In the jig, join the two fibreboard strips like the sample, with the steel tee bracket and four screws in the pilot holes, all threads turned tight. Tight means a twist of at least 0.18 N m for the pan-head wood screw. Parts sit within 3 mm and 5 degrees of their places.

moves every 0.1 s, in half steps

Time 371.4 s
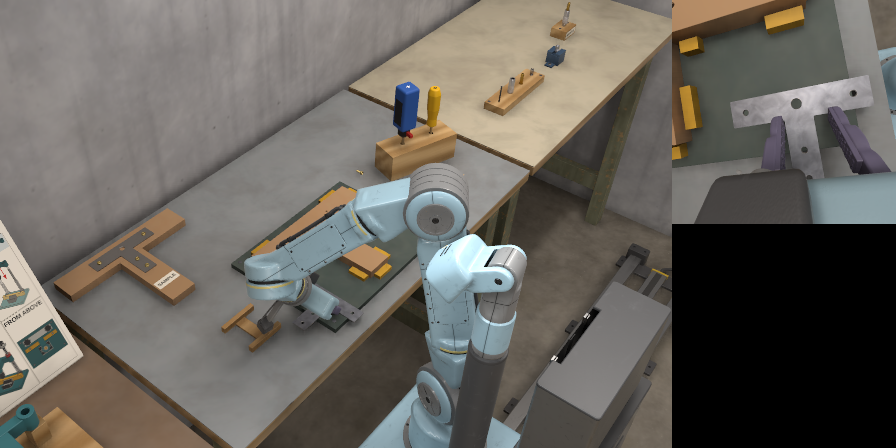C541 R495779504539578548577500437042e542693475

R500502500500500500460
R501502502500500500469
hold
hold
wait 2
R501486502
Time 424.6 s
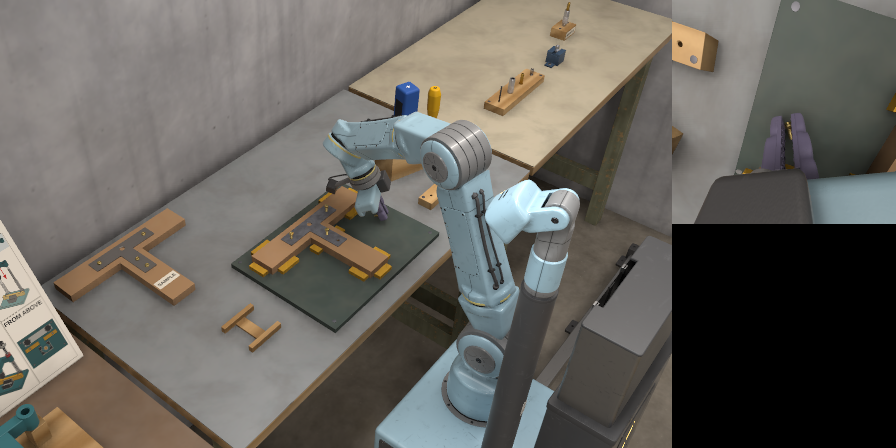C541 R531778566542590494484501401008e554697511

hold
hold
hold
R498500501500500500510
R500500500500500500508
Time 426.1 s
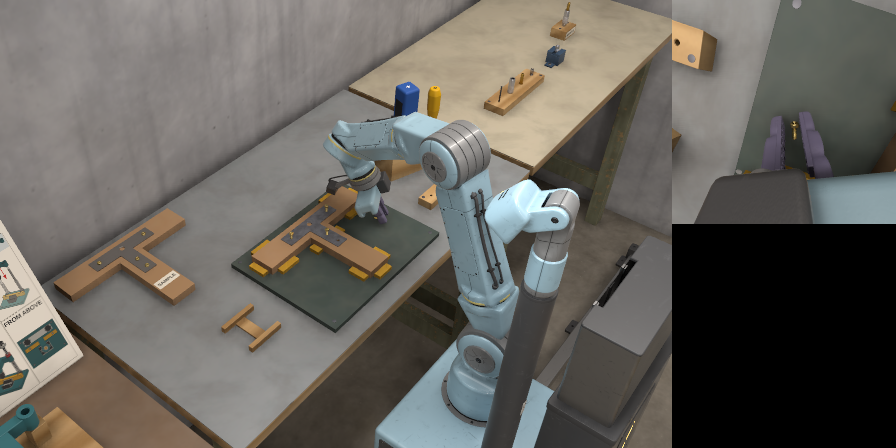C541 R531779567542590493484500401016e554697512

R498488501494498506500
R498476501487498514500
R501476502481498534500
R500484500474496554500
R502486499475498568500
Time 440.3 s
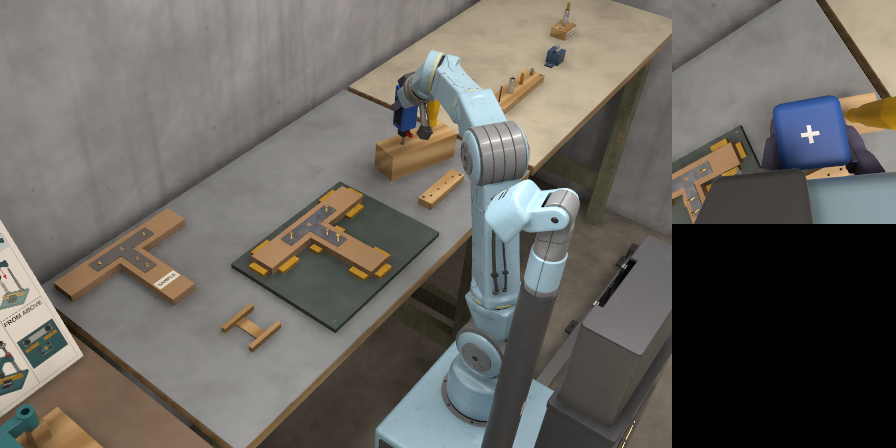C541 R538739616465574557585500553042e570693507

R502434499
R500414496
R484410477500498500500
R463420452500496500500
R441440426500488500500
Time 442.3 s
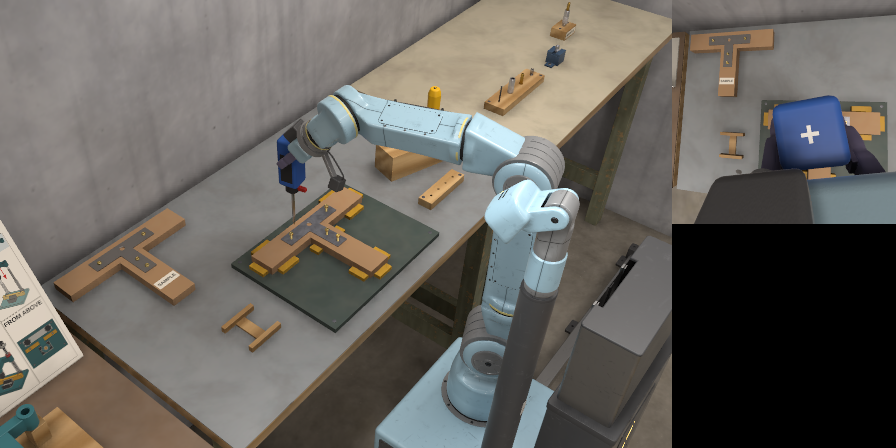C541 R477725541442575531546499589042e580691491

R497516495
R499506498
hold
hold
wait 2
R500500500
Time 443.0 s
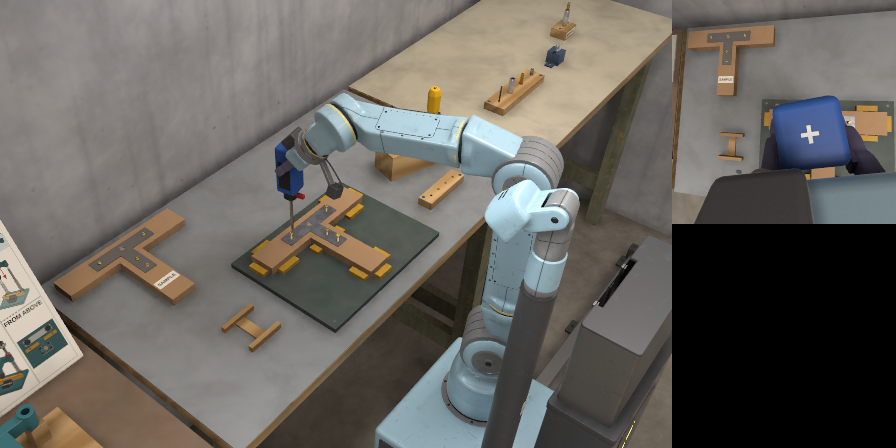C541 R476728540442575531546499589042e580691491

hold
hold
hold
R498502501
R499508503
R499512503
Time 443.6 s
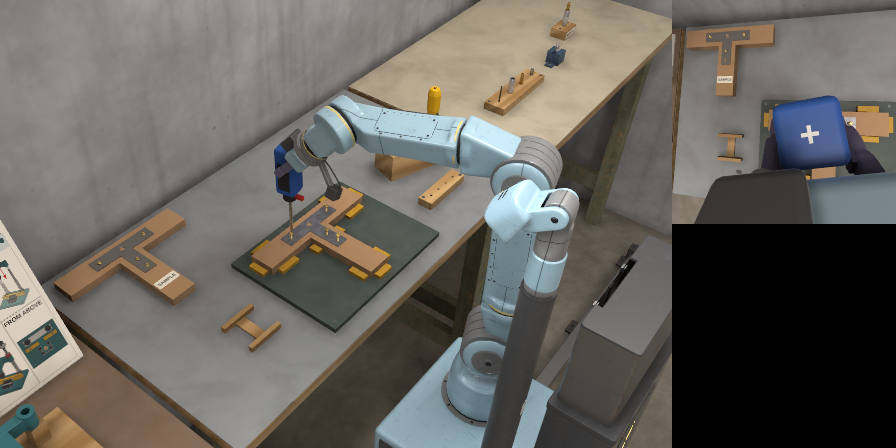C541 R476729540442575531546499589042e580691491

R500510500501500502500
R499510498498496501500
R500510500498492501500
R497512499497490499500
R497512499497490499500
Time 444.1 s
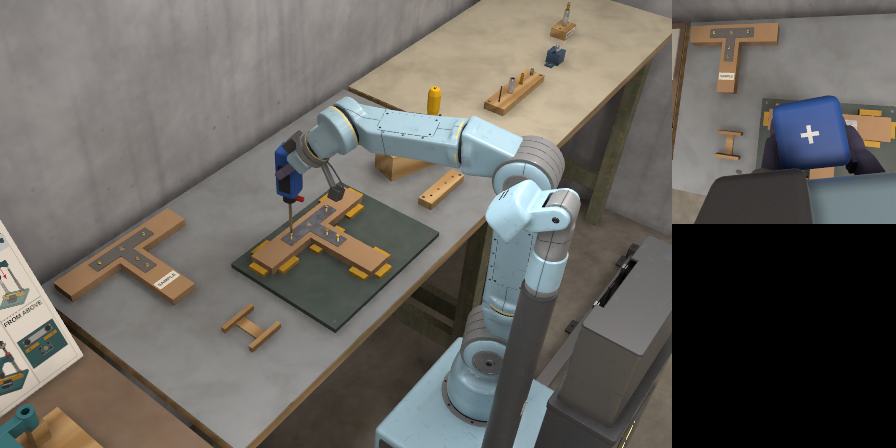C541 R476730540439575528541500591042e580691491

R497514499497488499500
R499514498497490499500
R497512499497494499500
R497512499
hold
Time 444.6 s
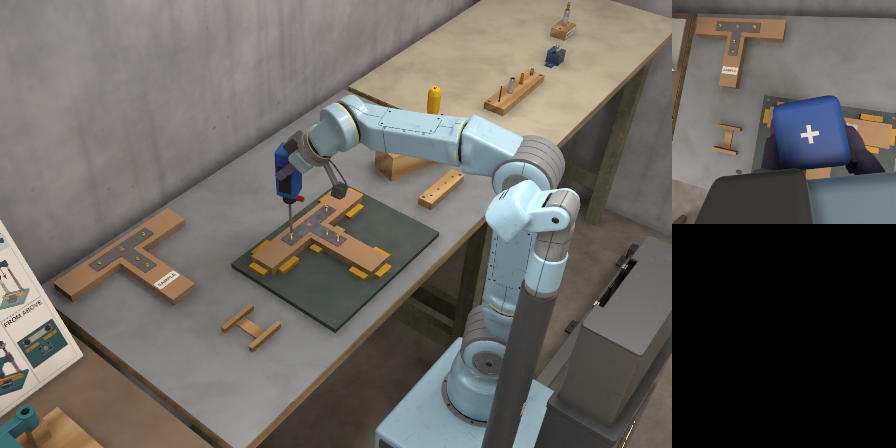C541 R476730540438575523535500594042e580691491

hold
hold
hold
hold
R498514501
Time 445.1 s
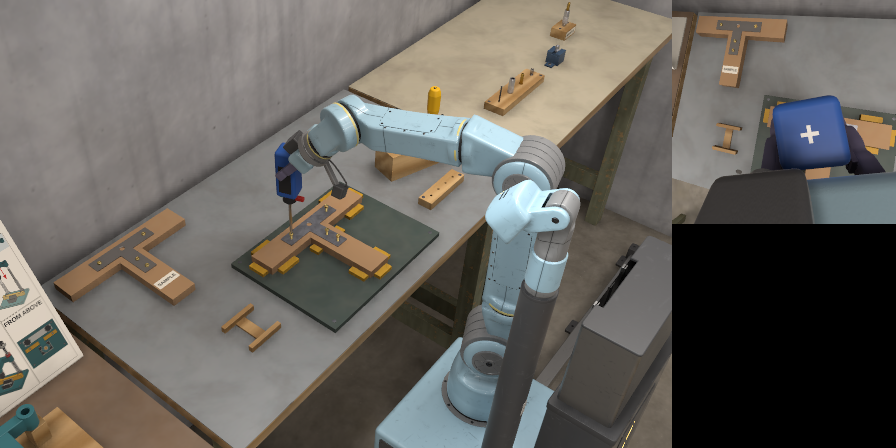C541 R476730540438575523534499594042e580691491

hold
hold
hold
R497514502
hold
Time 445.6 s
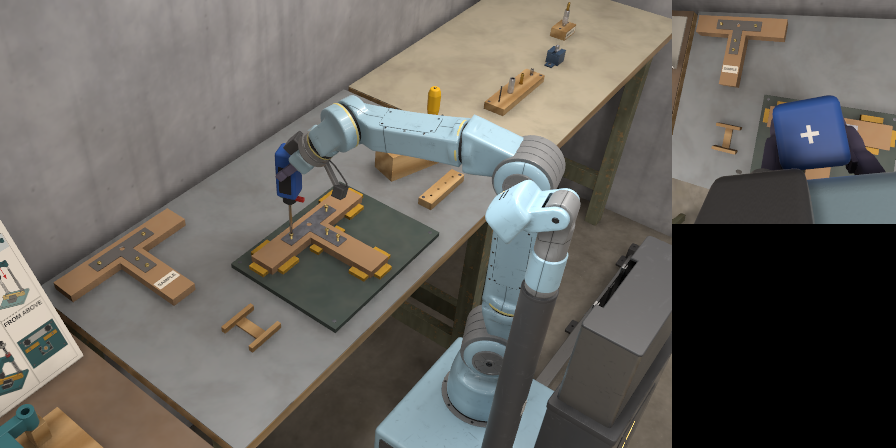C541 R476731540437575523533499594042e580691491

hold
hold
R497514499
hold
hold
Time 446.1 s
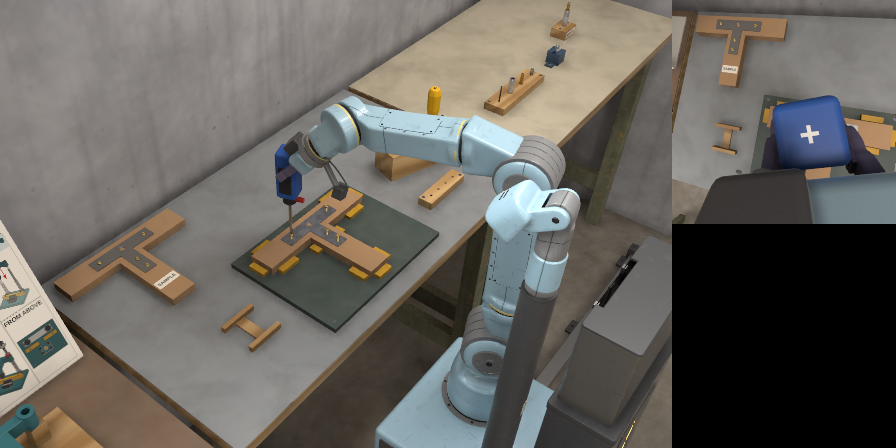C541 R476731540438575523534499594042e580691491

R497514502
hold
hold
R498514501
hold
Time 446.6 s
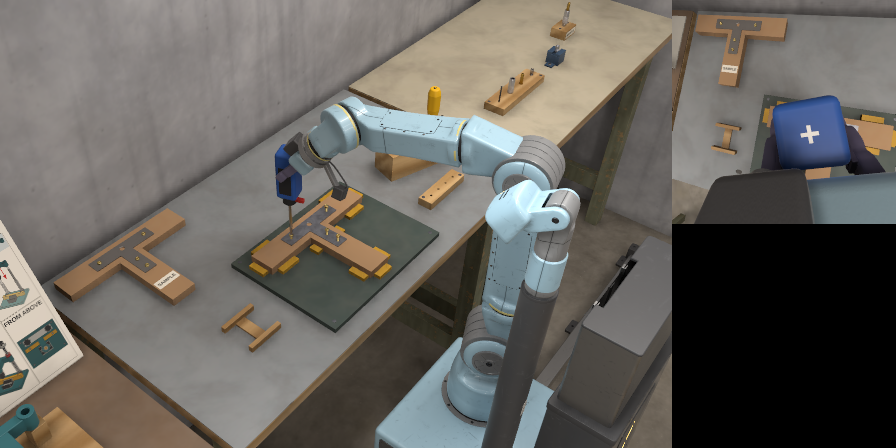C541 R476731540437575523534499594042e580691491

hold
R496514500
hold
R497516502
hold
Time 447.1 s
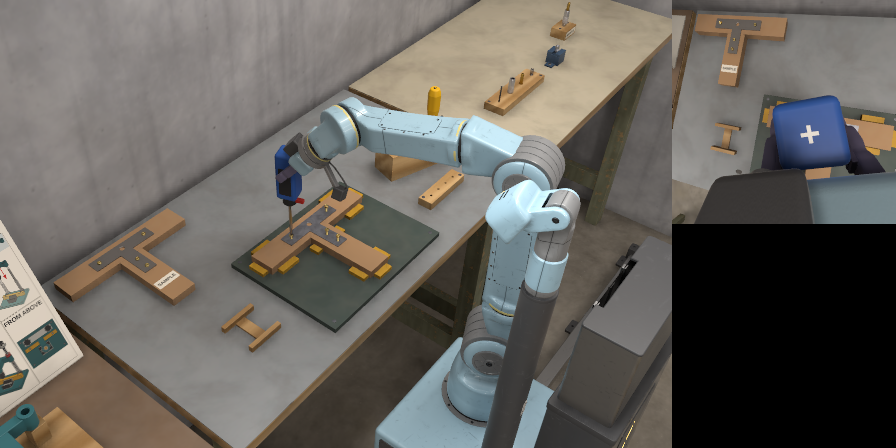C541 R476732540437575523534499594042e580691491

hold
R496516500
hold
R498516501
R498516501
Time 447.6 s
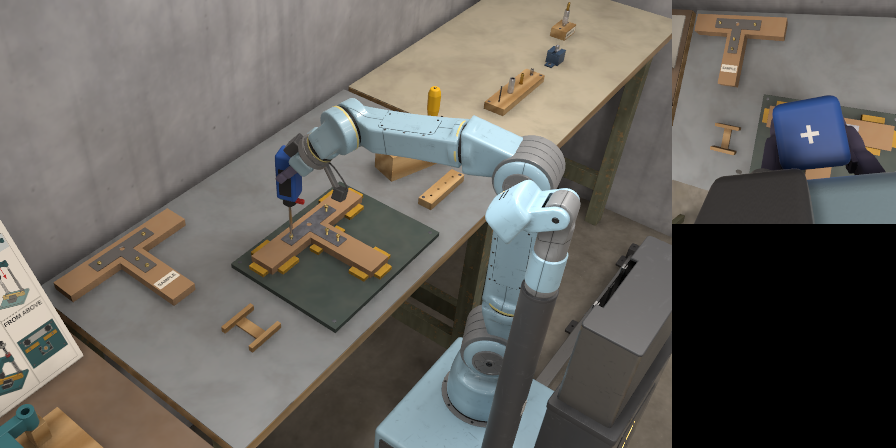C541 R476732540437574523533499594042e580691491

R497518502
hold
hold
hold
hold
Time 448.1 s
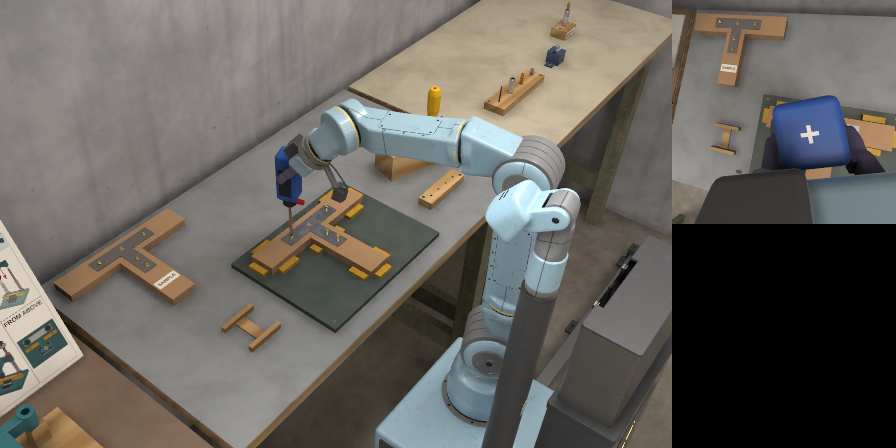C541 R476733540437575523533499594042e580691491

hold
hold
R497514499
hold
hold
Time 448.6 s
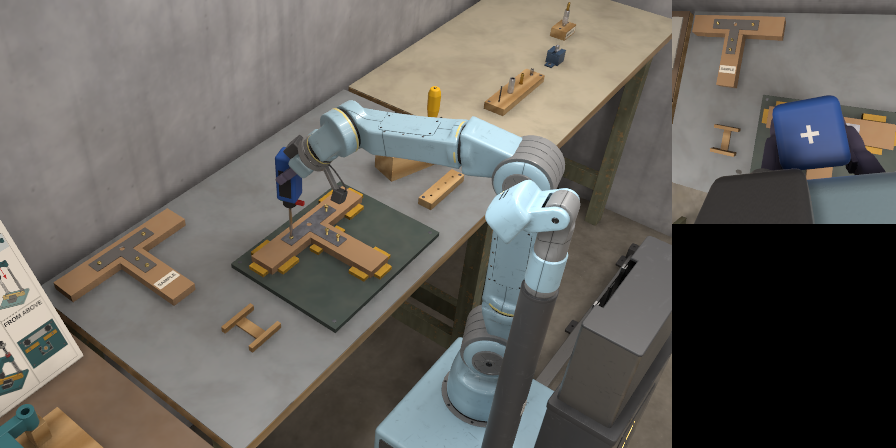C541 R476733540438575524535500594042e580691491

hold
hold
hold
hold
R498506501
R500502500500502500500
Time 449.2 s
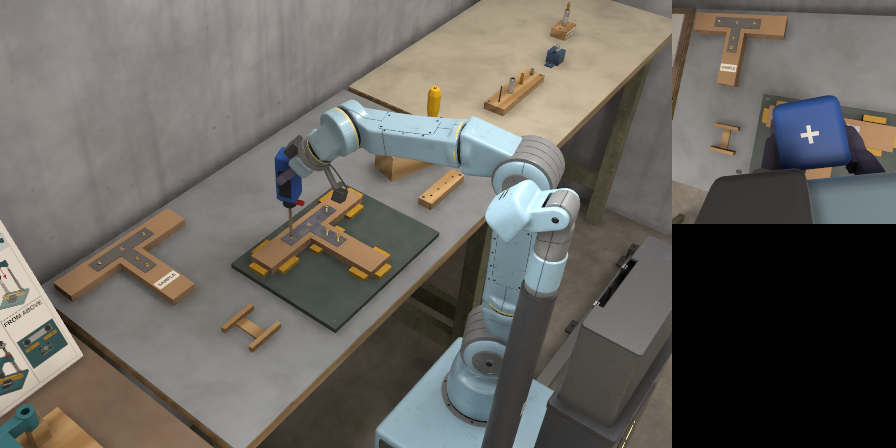C541 R476733540438575523533499594042e580691491

R502500499500492500500
R503498498500482500500
R505496497500480500500
R503494498502484499500
R503490498502488499500
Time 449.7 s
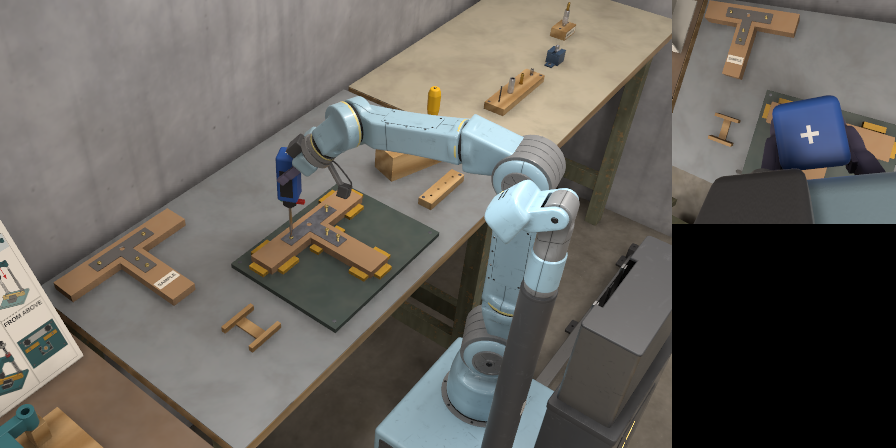C541 R477733539435575515521499598042e580691492

R502490499500490500500
hold
hold
hold
R509484499502504499500
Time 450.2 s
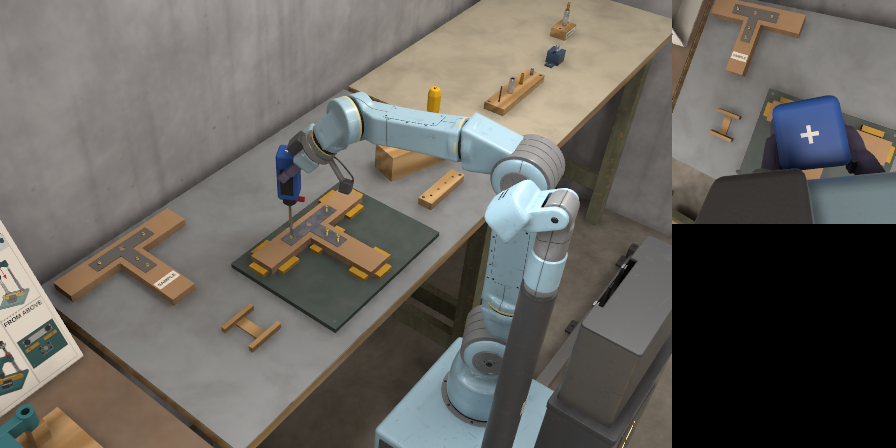C541 R477732539435575511517499599042e580691492

R521470500502510499500
R554462501500522500500
R581470504500534500500
R592486502501536502500
R577506501501530502500e568510474
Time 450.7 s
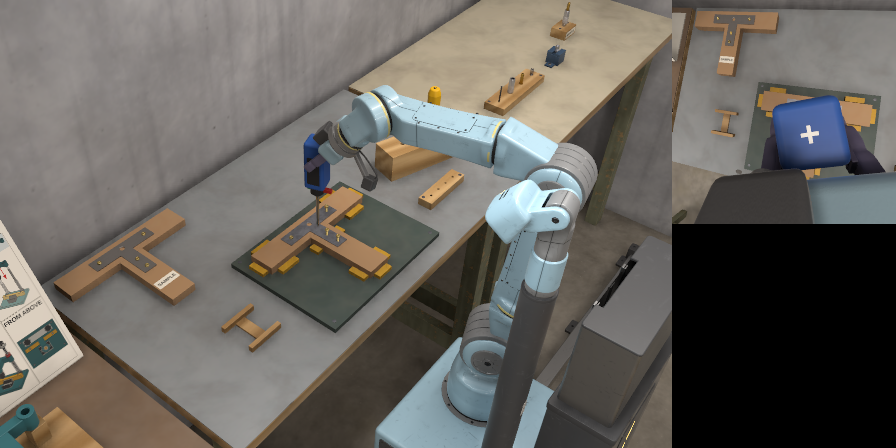C541 R492725539439575526538499592042e594692486

R554514501500518500500
R531514501499508498500
R512510500
R504504500502500499500
hold
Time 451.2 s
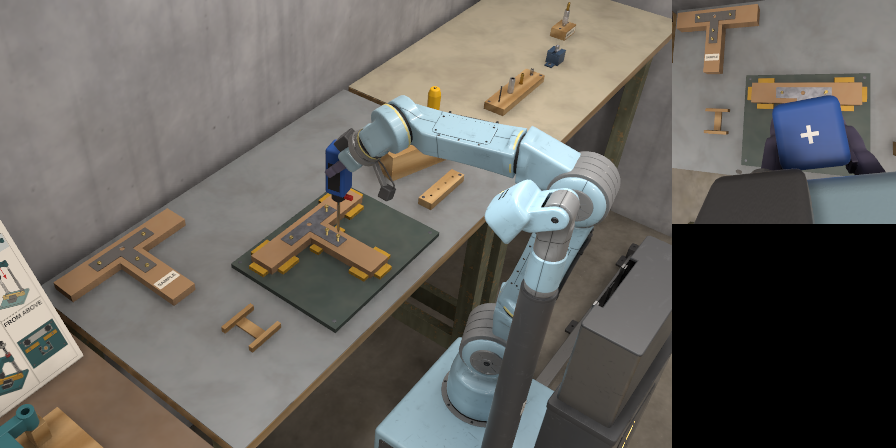C541 R500728539441575531546499589042e601693484

R500500500
hold
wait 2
R502504499
R502508499498500501500
R502510499
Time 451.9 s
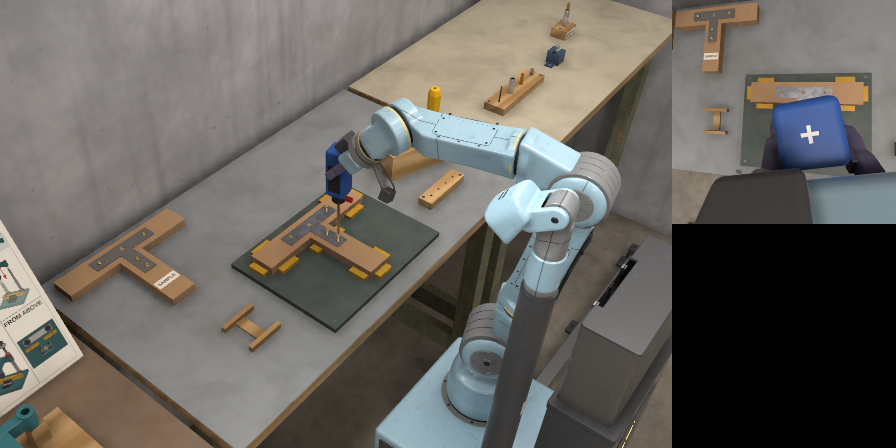C541 R500729539441575531546500589042e601693484

R500512500
R499510498500496500500
R497510499498492501500
R497512499497490499500
R497514499497488499500
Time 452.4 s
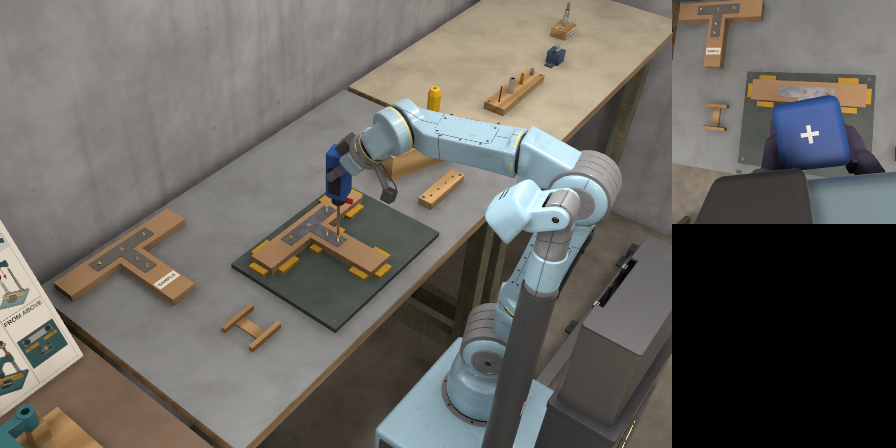C541 R500730539439575527541500591042e602693485

R499514498498488501500
R499512498497490499500
R497512499497494499500
R497512499
hold
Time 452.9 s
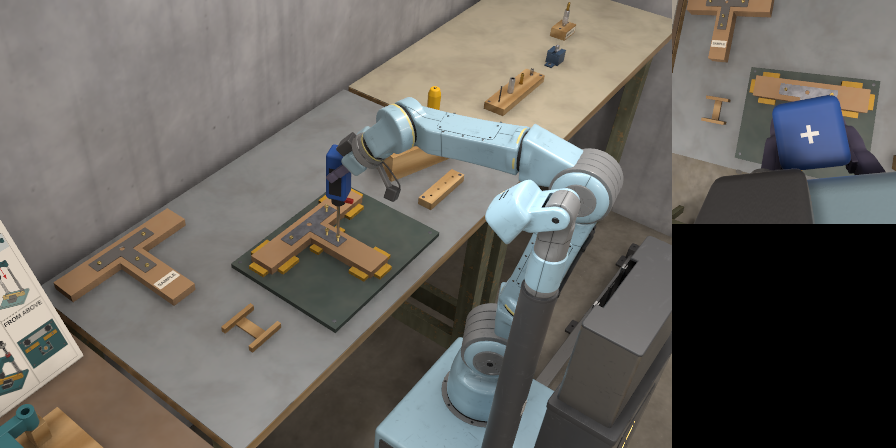C541 R501731538437575523534500594042e603693486

hold
hold
hold
hold
hold
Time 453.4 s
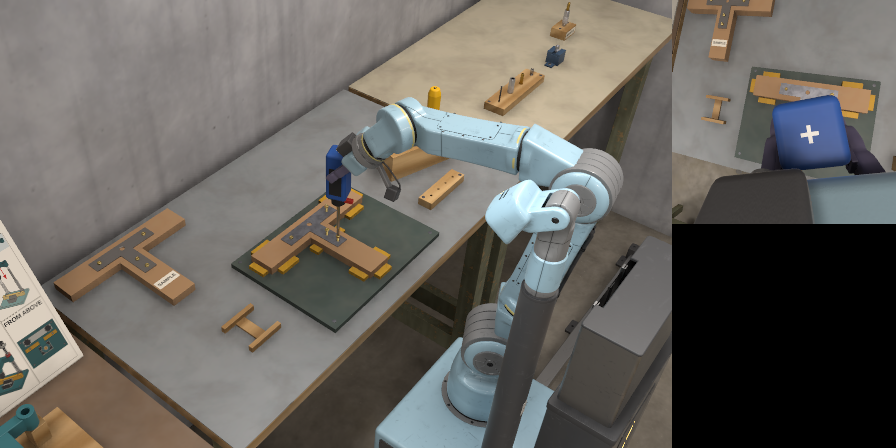C541 R501731538437575522533500594042e603693486

R497512499
hold
R498512501
R497512502
hold
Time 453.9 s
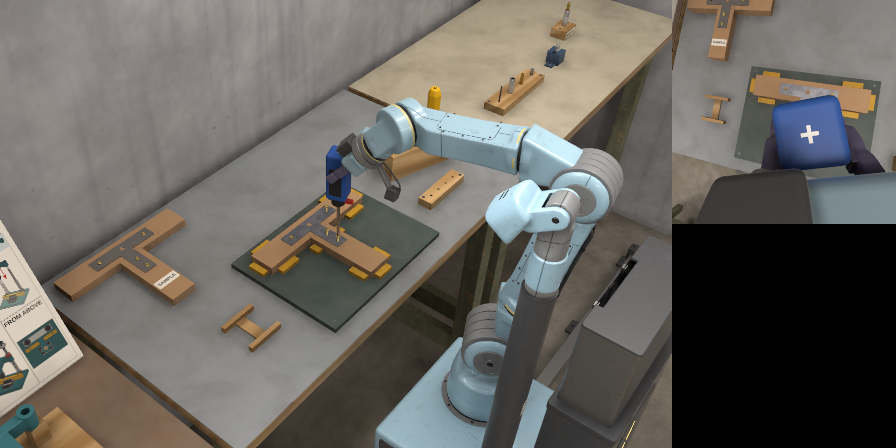C541 R501731538437575522533500594042e603693486

R497512499
R498512501
hold
R497512499
R497512499
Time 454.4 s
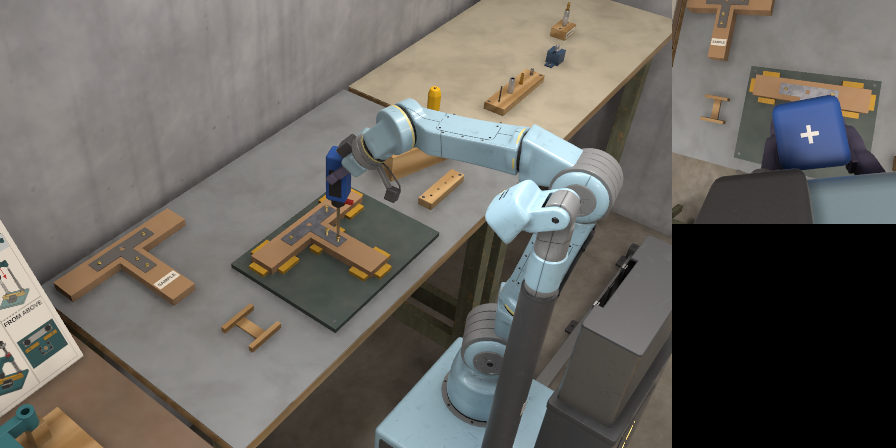C541 R501731538437575522533500594042e603693486

hold
R497512502
hold
R497514499
hold
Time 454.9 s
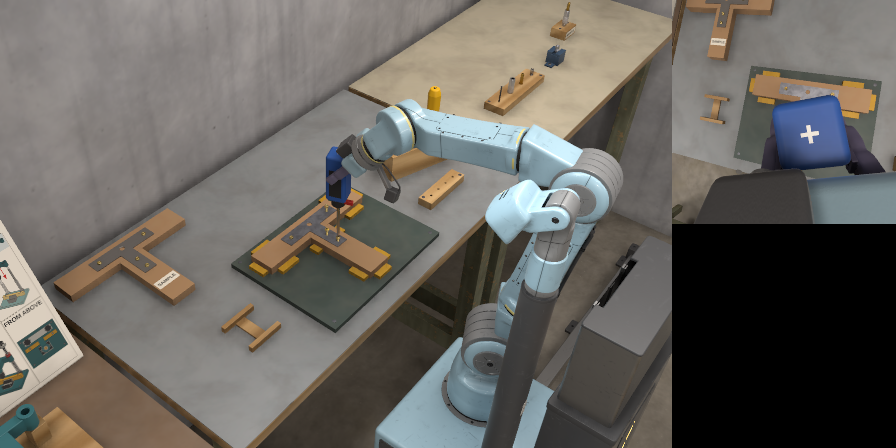C541 R501732538437575522533499594042e603693486

hold
R497514502
hold
hold
R497514499
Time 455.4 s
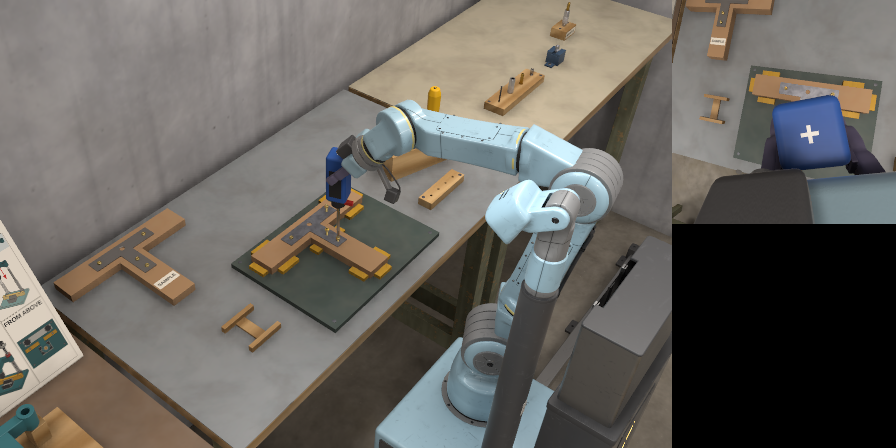C541 R501732538437575522533500594042e603693486

hold
R497514502
R497514502
hold
R497516499
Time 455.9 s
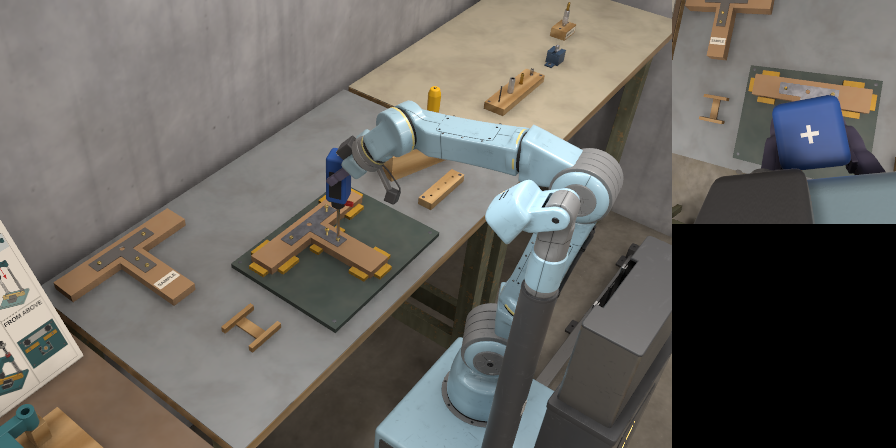C541 R501732538437575522533500594042e603693486

hold
hold
R497516502
hold
hold
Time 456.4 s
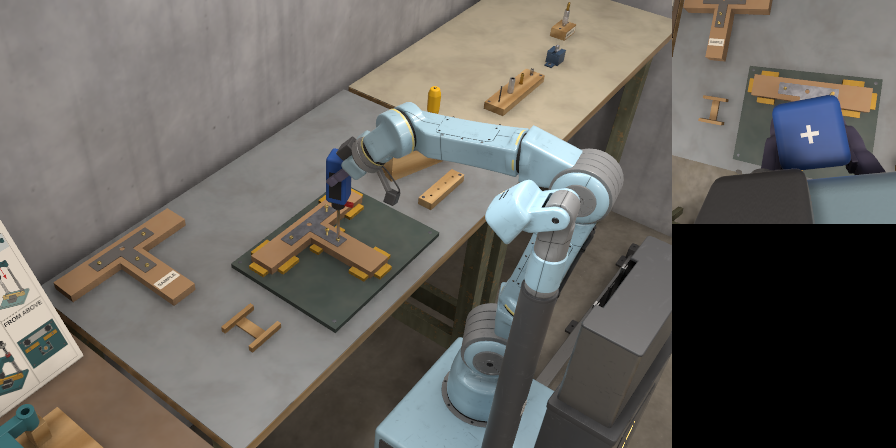C541 R501733539438575523535500594042e603693486

hold
hold
hold
hold
hold
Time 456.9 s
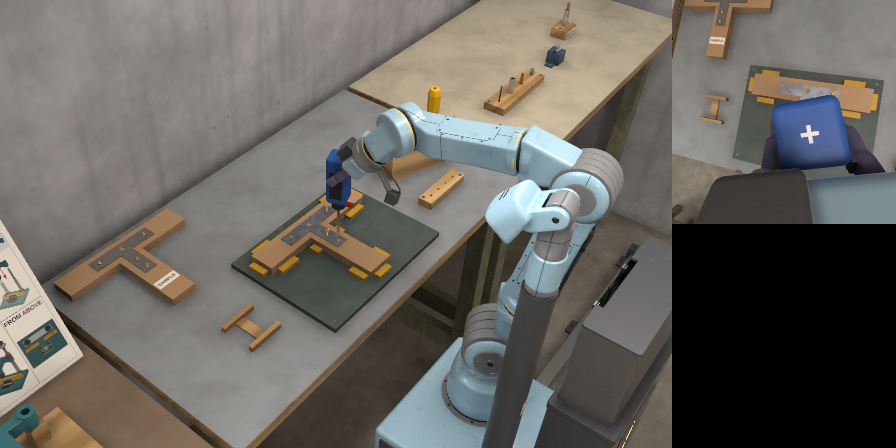C541 R501733539437575522533500594042e603693487

hold
R497506499
R499502498500504500500
R501500497500494500500
R502500496500482500500
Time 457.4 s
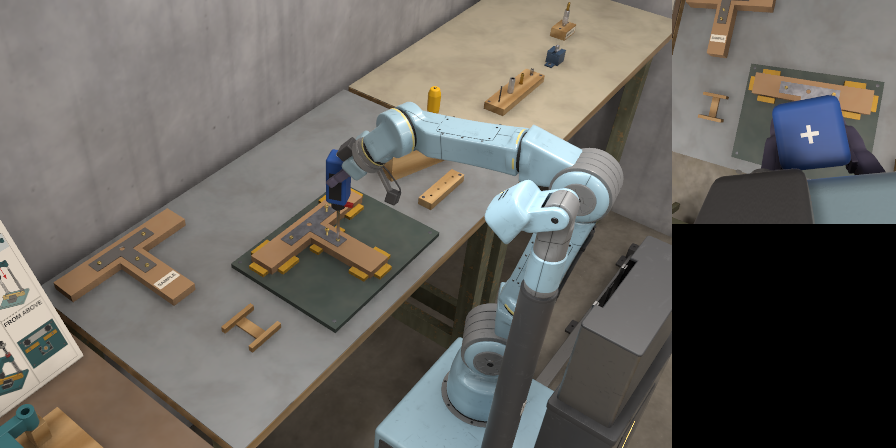C541 R501733538437575520529499596042e603694487

R505498497500480500500
R503494498500484500500
R503492498500488500500
R503490498500490500500
hold
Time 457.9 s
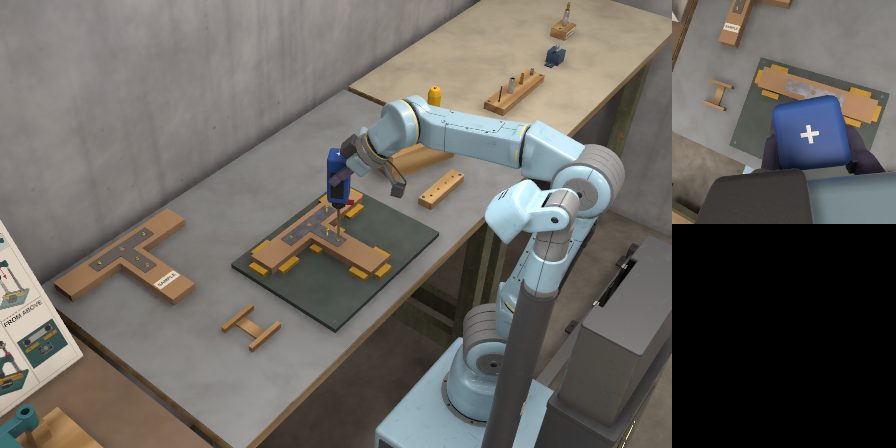C541 R502732537435575511517500599042e605694490

hold
hold
R498482504500508500500
R491468508500520500500
R473468521500534500500
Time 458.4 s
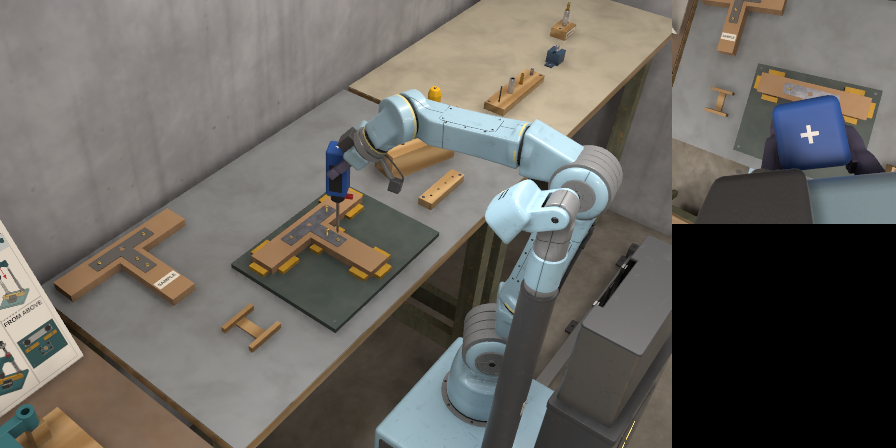C541 R500728539436575518527500596042e603693489

R460480530501544502500
R467498526501534502500
R485510513500518500500
R496510505
R498506501502502499500
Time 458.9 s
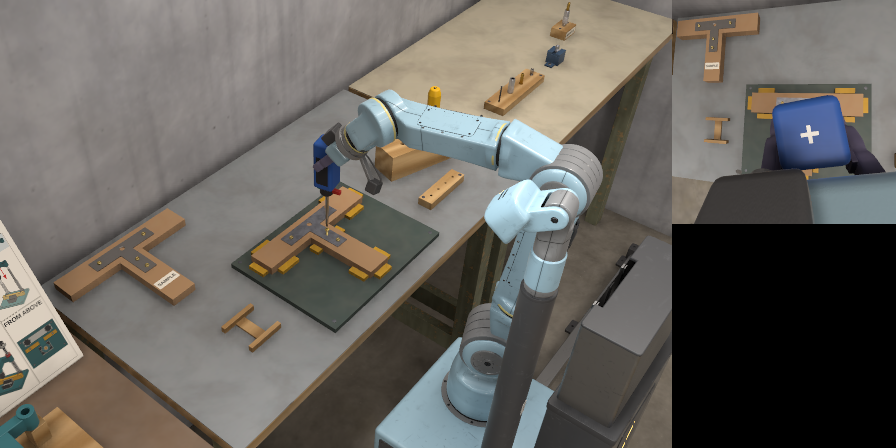C541 R494728544441575530546500589042e595692487

hold
hold
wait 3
R500502500
R500508500
R500512500
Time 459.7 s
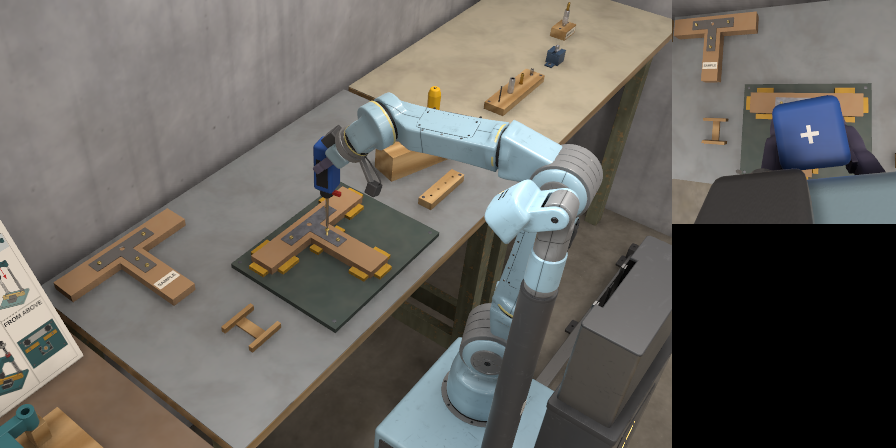C541 R494730544441575531546500589042e595692487

R500510500498500501500
R500508500498496501500
R499510498498492501500
R499512498498490501500
R497512499497488502500
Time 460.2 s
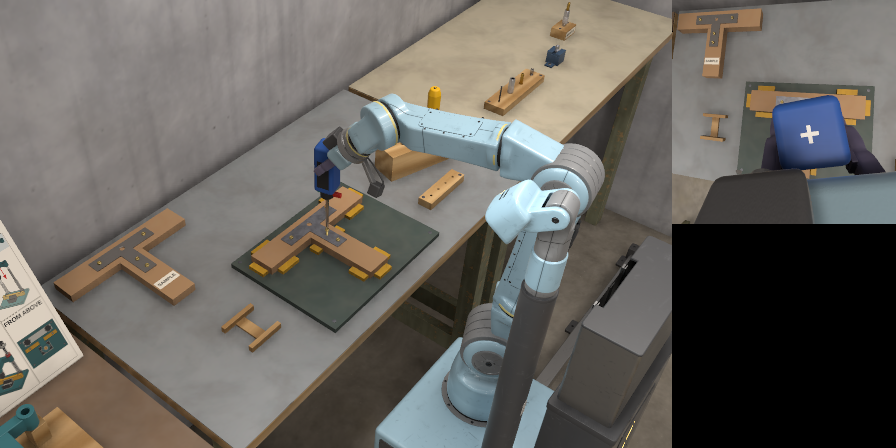C541 R495730544439574528541500591042e595692487

R496512498496488500500
R496514498497490499500
R498512497498494501500
hold
hold
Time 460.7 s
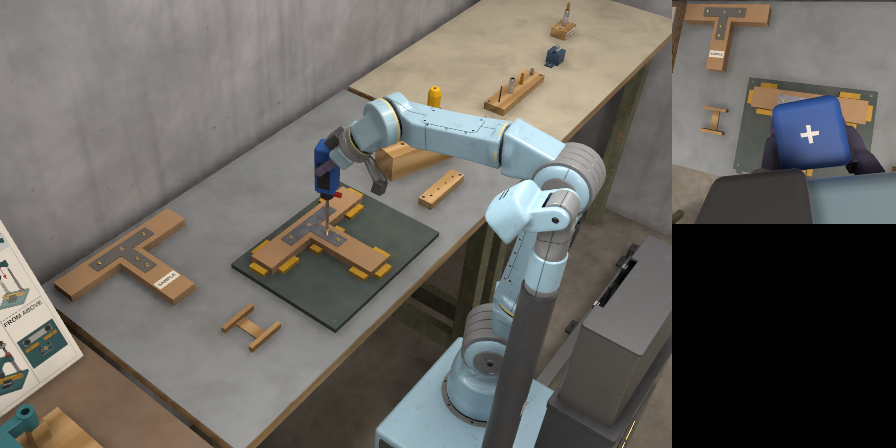C541 R495730543437574523535500594042e596692488

hold
hold
hold
R496514500
hold
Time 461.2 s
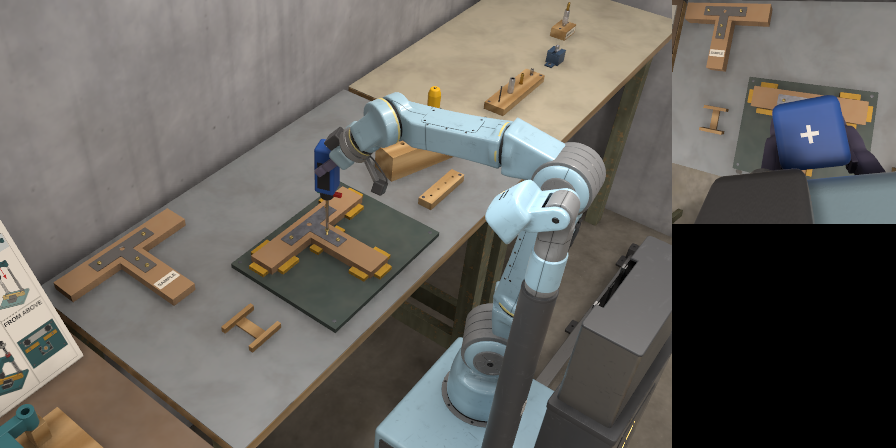C541 R495731543437574523534500594042e596692489

hold
hold
hold
hold
R496512500
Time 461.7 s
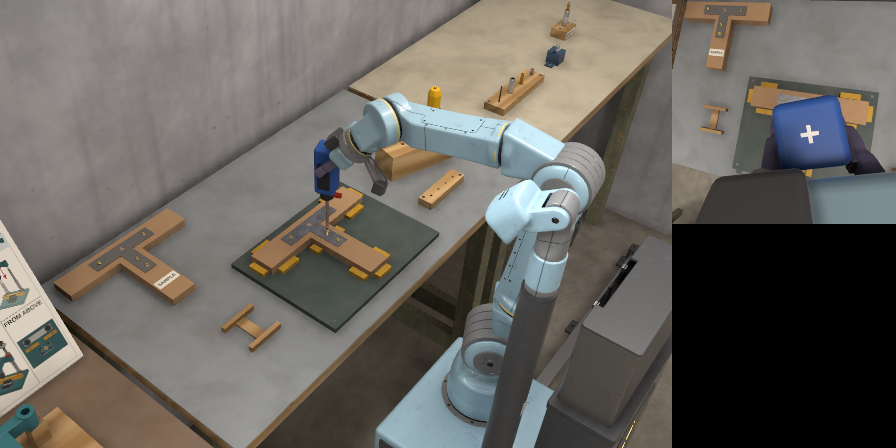C541 R495731543437575523534500594042e596692489

R496512500
hold
R497512499
R497512499
R496512500
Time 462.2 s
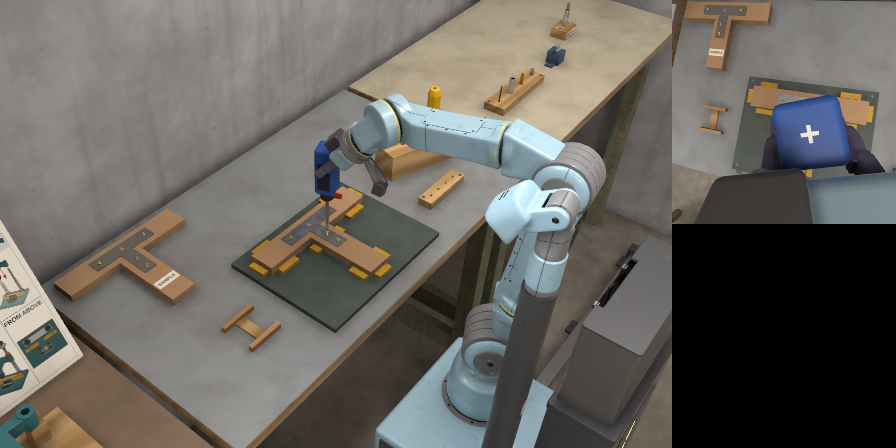C541 R495731543437574523534499594042e596692489

R496512500
hold
R496512500
R496514500
hold
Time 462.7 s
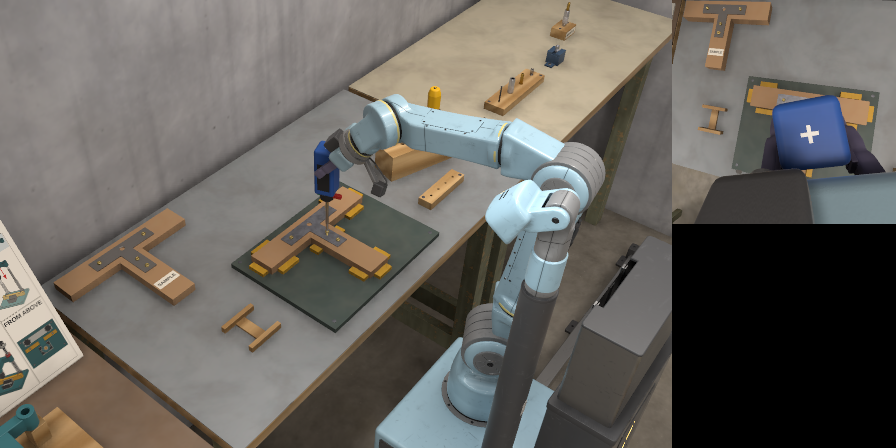C541 R495732543437575523534499594042e596692489

hold
R496514500
hold
R496514500
hold
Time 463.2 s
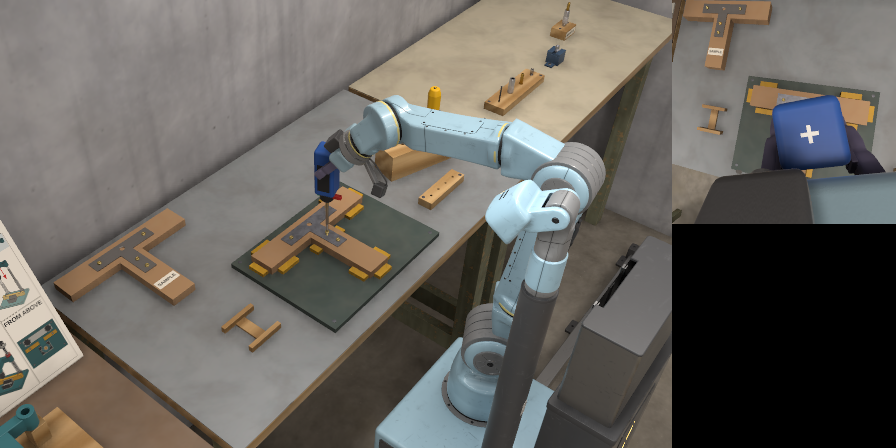C541 R495732543437575523534499594042e596692489

R496514500
hold
R496514500
R496514500
R496514500
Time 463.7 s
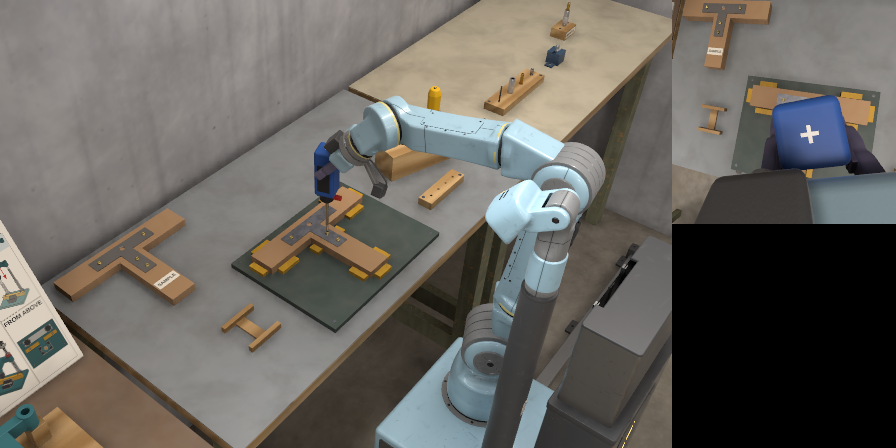C541 R495733543437575523534499594042e596692489

R496516500
hold
R496516500496504500500
hold
hold
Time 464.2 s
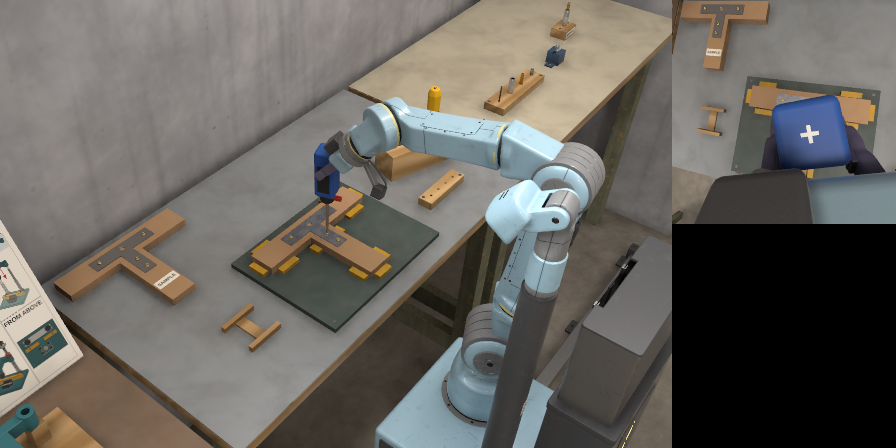C541 R495733543438575524535500594042e596692488

hold
hold
hold
hold
hold
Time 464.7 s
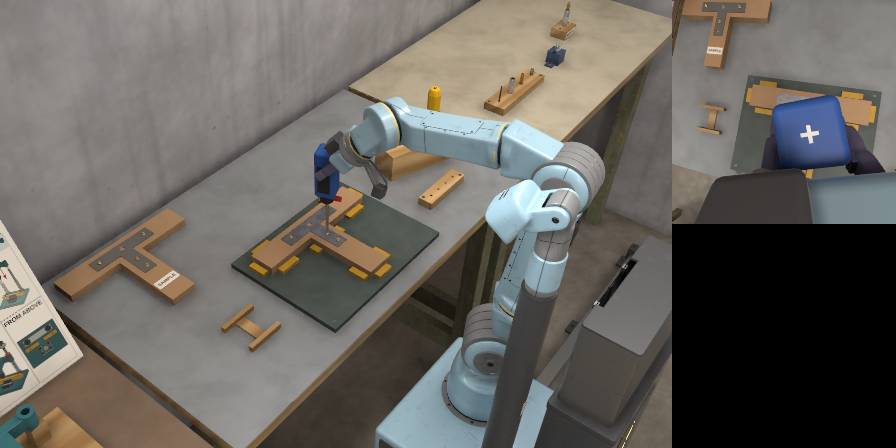C541 R495733543437575523534500594042e596692489

R497506499498504501500
R500502500500502500500
R501500497500492500500
R502498496500482500500
R502496496500480500500
R503494498500484500500
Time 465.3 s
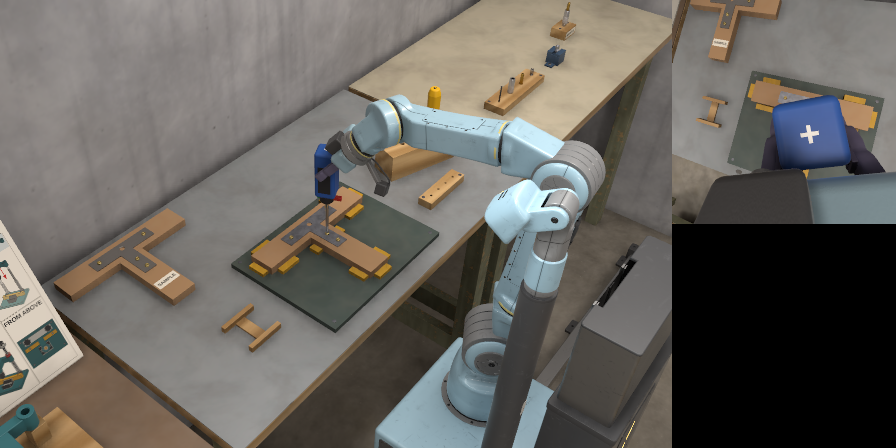C541 R495733543436575517524499597042e596692490

R503492498500488500500
R503490498501490502500
R502492499501494502500
hold
hold
